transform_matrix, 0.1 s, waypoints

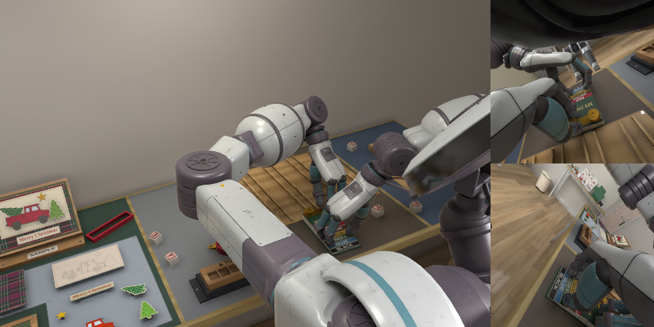R 582 -48 32, 24 2 -97, -3 100 1, 40, tips 21 27 153, 33 88 155, 10 88 154. L 693 -73 47, -2 0 -100, 99 16 -2, 10, tips 30 -41 152, 33 -69 154, 9 -74 154. Base. Camera -238 490 819, 81 -29 -51, -37 -93 -5
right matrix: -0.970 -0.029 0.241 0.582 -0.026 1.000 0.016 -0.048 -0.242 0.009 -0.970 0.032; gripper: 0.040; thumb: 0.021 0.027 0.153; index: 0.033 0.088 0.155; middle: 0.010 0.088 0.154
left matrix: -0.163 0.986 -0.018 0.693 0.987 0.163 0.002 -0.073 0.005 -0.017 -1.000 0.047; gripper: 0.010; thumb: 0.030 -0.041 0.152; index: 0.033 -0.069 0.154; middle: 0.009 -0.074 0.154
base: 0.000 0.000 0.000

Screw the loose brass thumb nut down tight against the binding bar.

right matrix: -0.972 -0.033 0.235 0.584 -0.032 0.999 0.007 -0.049 -0.235 -0.001 -0.972 0.024; gripper: 0.042; thumb: 0.022 0.027 0.153; index: 0.034 0.091 0.156
left matrix: 0.092 0.996 -0.016 0.693 0.996 -0.092 0.006 -0.077 0.005 -0.016 -1.000 0.045; gripper: 0.000; thumb: 0.015 -0.060 0.145; index: 0.031 -0.062 0.150; middle: 0.009 -0.065 0.150
